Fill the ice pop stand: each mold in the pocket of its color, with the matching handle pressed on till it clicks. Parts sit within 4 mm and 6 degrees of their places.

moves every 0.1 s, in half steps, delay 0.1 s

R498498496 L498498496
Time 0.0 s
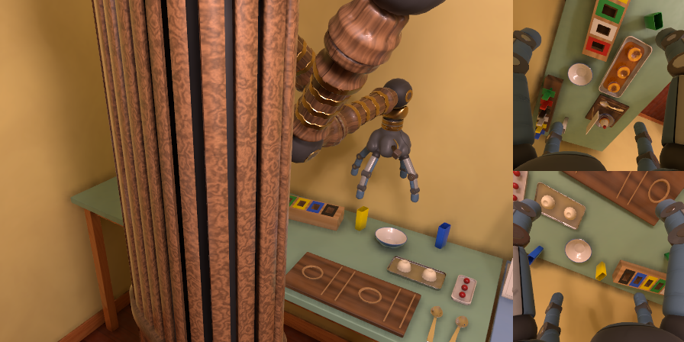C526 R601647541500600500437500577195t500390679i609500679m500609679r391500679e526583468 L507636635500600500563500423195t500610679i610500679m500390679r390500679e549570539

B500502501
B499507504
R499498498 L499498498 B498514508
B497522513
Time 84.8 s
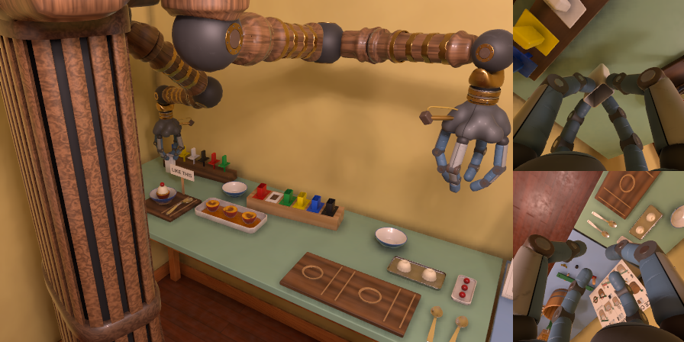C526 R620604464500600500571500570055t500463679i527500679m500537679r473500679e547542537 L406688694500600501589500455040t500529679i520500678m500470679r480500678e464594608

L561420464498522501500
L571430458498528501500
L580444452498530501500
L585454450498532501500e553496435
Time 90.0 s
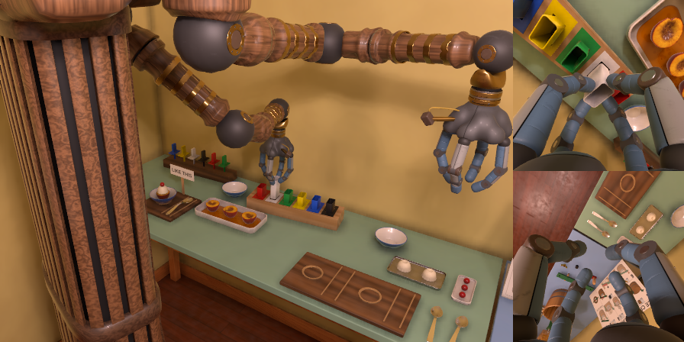C526 R621605463500600500571500570055t500463679i527500679m500537679r473500679e547542537 L523687629499600498458498409040t500530678i520500678m500470678r480500678e487601533

L496506500
L497510499
L497510499
L497510499
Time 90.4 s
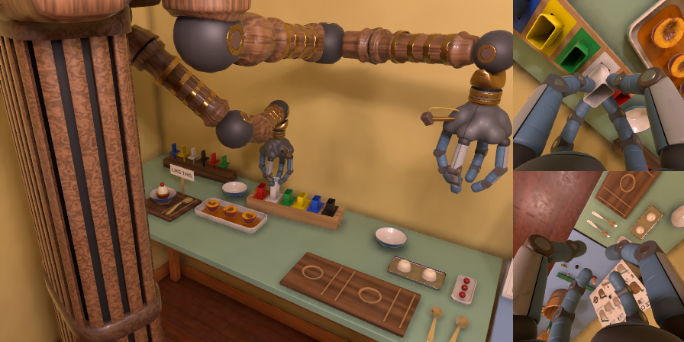C526 R621605463500600500571500570055t500463679i527500679m500537679r473500679e547542537 L523689629499600498458498409040t500530678i520500678m500470678r480500678e487602533

L497510499
L498510501
L496510502
L496508500t500485492i487499493r513499493
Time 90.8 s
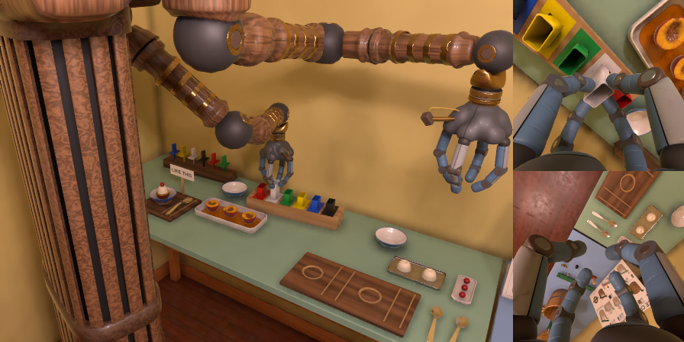C526 R621605463500600500571500570055t500463679i527500679m500537679r473500679e547542537 L523692629499600498458498409040t500530678i520500678m500470678r480500678e486602534

L497508499
L498510501
L496510502
L496510500
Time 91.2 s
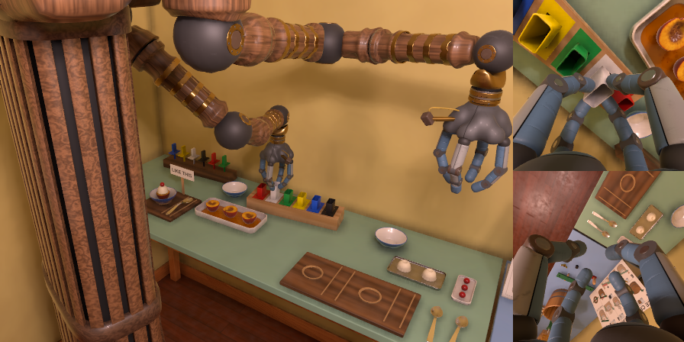C526 R621605463500600500571500570055t500463679i527500679m500537679r473500679e547542537 L523694629499600498458498409040t500529678i520499678m500470678r480500678e486603534

L496510500
L497510499
L498510501
L498510501
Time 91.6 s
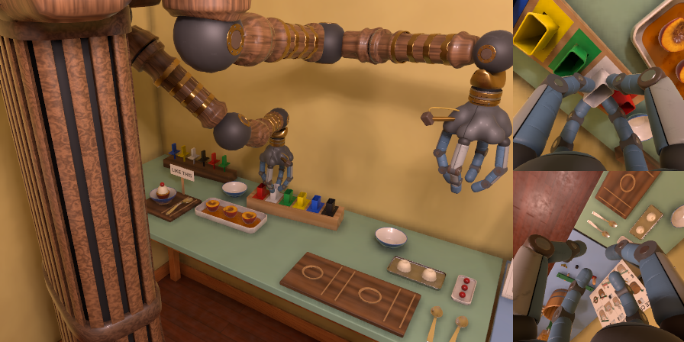C526 R621605463500600500571500570055t500463679i527500679m500537679r473500679e547542537 L523697629499600498458498409040t500529678i520499678m500470678r480500678e485604535

L498508501
L497508499
hold
hold
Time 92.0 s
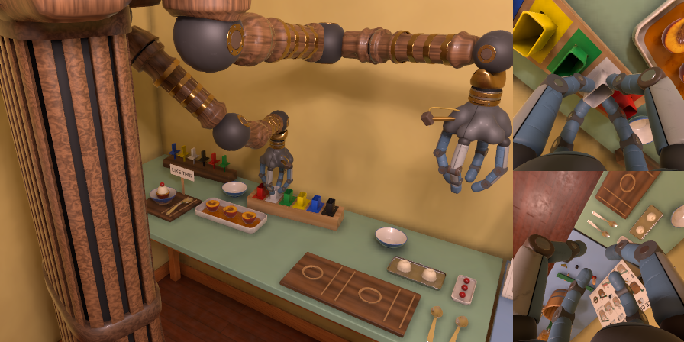C526 R621605463500600500571500570055t500463679i527500679m500537679r473500679e547542537 L523699629499600498458498409040t500529678i520499678m500470678r480499678e484605536

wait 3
L496500502
L493500503
hold
hold
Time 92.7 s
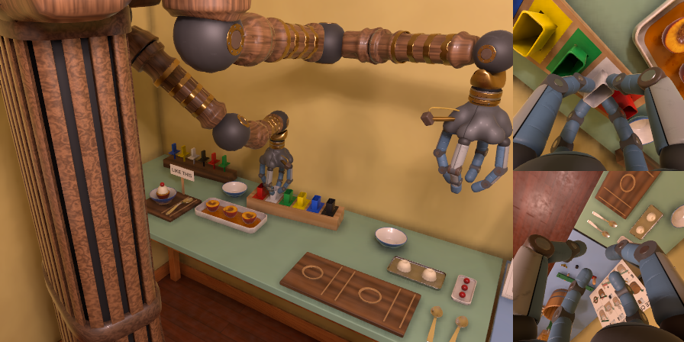C526 R621605463500600500571500570055t500463679i527500679m500537679r473500679e547542537 L523699629499600498458498409040t500529678i520499678m500470678r480499678e484605536

Lt500506500i503500500m500497500r497500500
Lt500504499
Lt500505499i503500500m500497500r497500500
Lt500504500i503499500m500497500r497500500
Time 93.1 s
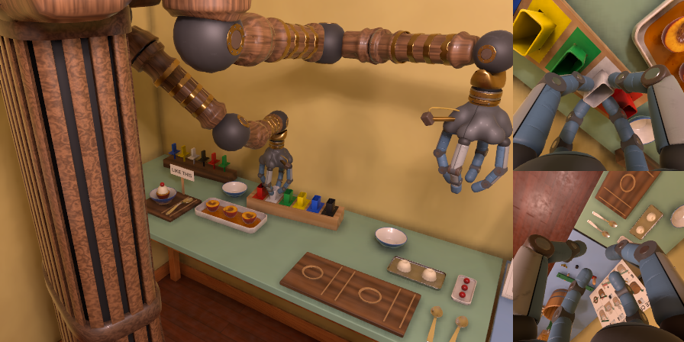C526 R621605463500600500571500570055t500463679i527500679m500537679r473500679e547542537 L523699629499600498458498409047t500533677i523500678m500467678r478500678e484605536

Lt500501501i503500500m500497500
Li503500500m500498500r497499500
Li503500500r497499500
Lt500499500r497499500
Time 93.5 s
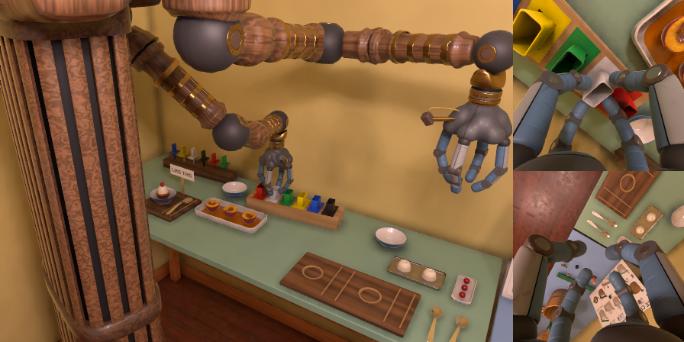C526 R621605463500600500571500570055t500463679i527500679m500537679r473500679e547542537 L523699629499600498458498409050t500535678i526499678m500464678r477499677e484605536

Li503500500r496500500
Li504500501r495500501
Li505501501r493500502
Li505501502r492501503
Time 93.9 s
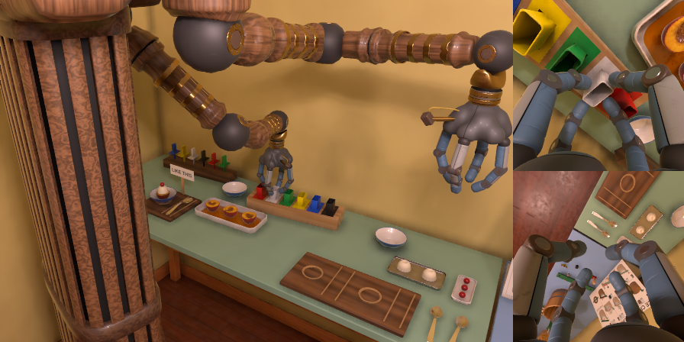C526 R621605463500600500571500570055t500463679i527500679m500537679r473500679e547542537 L523699629499600498458498409050t500534678i527499678m500464678r475499676e484605536

L496498502
L496480500i503500502e510488502
L493460503e514484498
L481446517t500501500i498499500r499500501
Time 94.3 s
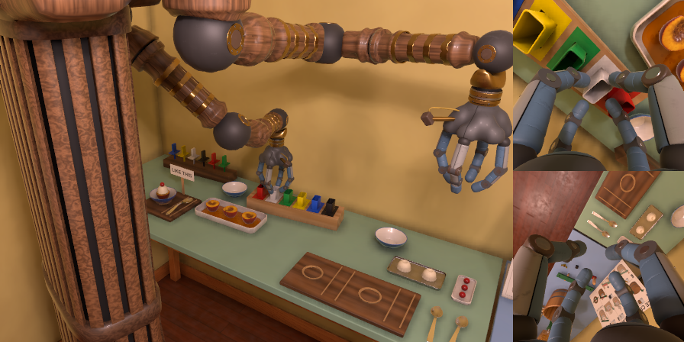C526 R621605464500600500571500570055t500463679i527500679m500537679r473500679e547542537 L522694629499600498458498409050t500534678i531500680m500464678r469500678e486603534

L461444531t500502500i497500499m500499500r503500500
L445450549t500502501
L431462563500502500500t500502501r503500500e504498546
L422472569i499500500m500499500e501500554
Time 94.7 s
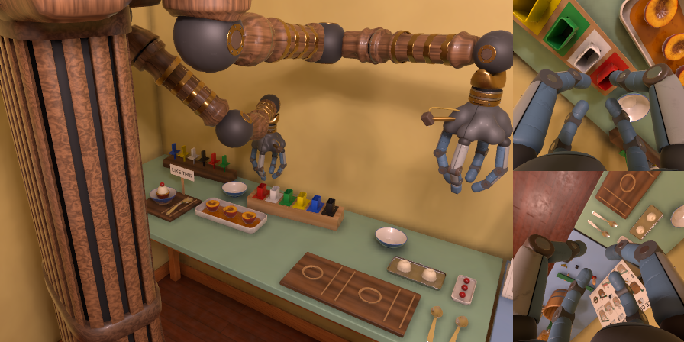C526 R621605463500600500571500570055t500463679i527500679m500537679r473500679e547542537 L511683640499600499457499410053t500536679i528500679m500464679r472500679e487602539

L422478569e497502560
L422482569500502500500e494502563
L422486569e490502565
L421488570e487502568
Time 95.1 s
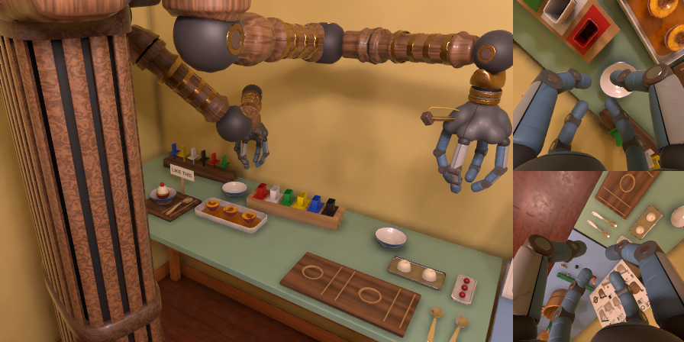C526 R621605464500600500571500570055t500463679i527500679m500537679r473500679e547542537 L494679655500600498456498410054t500537679i528500679m500463679r472500679e485603552

L421490570502500499500e485502569
L422492569502502499500e483500570
L422494569e482498572
L422496569e479496574
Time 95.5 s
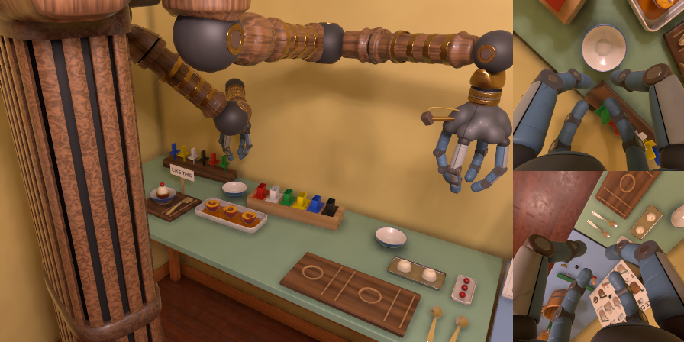C526 R621605464500600500571500570055t500463679i527500679m500537679r473500679e547542537 L477678671500600498455498411054t500537679i528500679m500463679r472500679e481603568

L421496570502502499500e475494575
L421496570e472492574
L422500567e469490576
L422500567503502501500e464488575
